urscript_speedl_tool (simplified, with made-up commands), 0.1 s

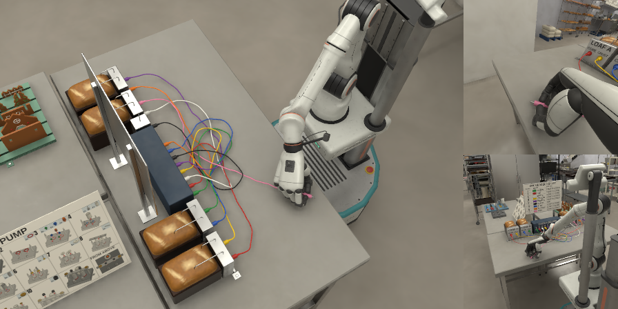R 327 1587 763, 41 90 -16, -37 0 -93, 0, tips 26 51 153, 26 79 155, 9 61 101, -14 57 90, -30 56 81. Base. Camera 1583, 3 86 51, 100 -4 0

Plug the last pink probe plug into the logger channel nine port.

speedl(in_tool([0.029, -0.001, -0.060, 0.00, 0.00, 0.00]), a=5)
rq_move(255)
set_thumb([0.002, 0.015, 0.009])
set_index([0.000, 0.000, 0.000])
set_middle([0.000, -0.002, -0.020])
set_ring([0.001, -0.003, -0.018])
set_little([0.003, 0.005, -0.018])
set_base([0.000, 0.000, 0.00])
